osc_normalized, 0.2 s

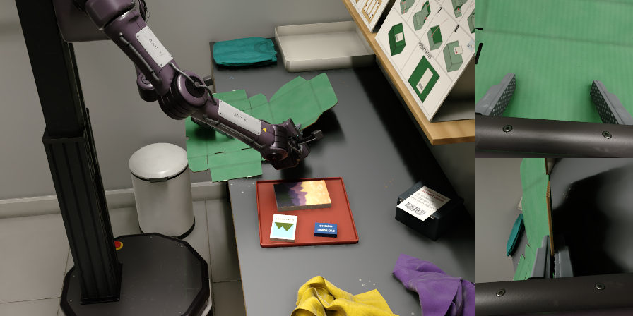R 556 -61 873, 34 92 -21, 47 -36 -81, 2. L 359 73 820, 76 1 -65, 2 -100 0, 90. Base. Camera 277 -1600 1870, 5 82 -57, 100 -9 -4

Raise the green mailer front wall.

[0.004, 0.001, 0.002, 0.000, 0.000, 0.000, 0.99, 0.000, 0.000, 0.000, 0.000, 0.000, 0.000, -0.64, 0.000, 0.000, 0.000]
